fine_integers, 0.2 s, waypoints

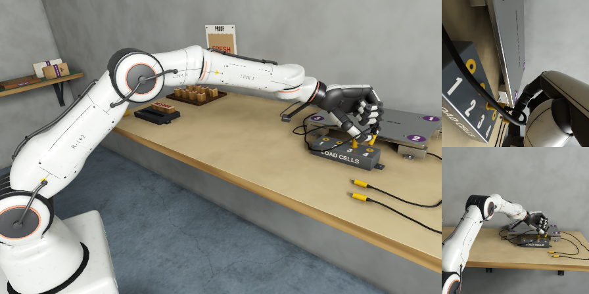R 928 -141 83, 20 -77 -60, 98 22 5, 0, tips 25 51 155, 28 79 157, 9 64 89, -15 61 79, -31 59 72. Camera 235 -638 475, 36 81 -45, 89 -45 -9
92766,-14079,8252,14638,17771,-6746,0,2489,5087,15461,2793,7886,15699,899,6420,8874,-1467,6087,7939,-3133,5930,7227

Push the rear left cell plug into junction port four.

92873,-14033,8145,14655,17795,-6655,0,2689,5987,15061,2693,7087,15299,900,6422,8865,-1502,6135,7900,-3045,5889,7211
